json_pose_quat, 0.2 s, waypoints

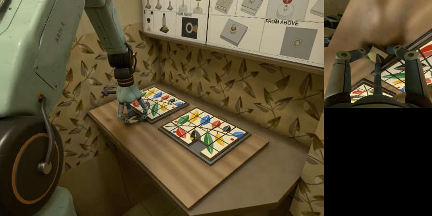R 452 235 829, 0 0 -100, 100 -10 0, 49, tips 0 -30 147, 27 16 147, -31 17 147. Base. Camera -68 -288 1294, 70 50 -51, 54 -84 -9
{"arm": {"position": [0.452, 0.235, 0.829], "rotation": [0.000, 0.741, 0.671, 0.001], "gripper": 0.049, "thumb": [0.000, -0.030, 0.147], "index": [0.027, 0.016, 0.147], "middle": [-0.031, 0.017, 0.147]}, "base": [0.000, 0.000, 0.000]}

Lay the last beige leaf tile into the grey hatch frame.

{"arm": {"position": [0.452, 0.236, 0.827], "rotation": [-0.002, 0.741, 0.672, 0.001], "gripper": 0.031, "thumb": [0.000, -0.019, 0.142], "index": [0.012, 0.007, 0.140], "middle": [-0.013, 0.007, 0.140]}}
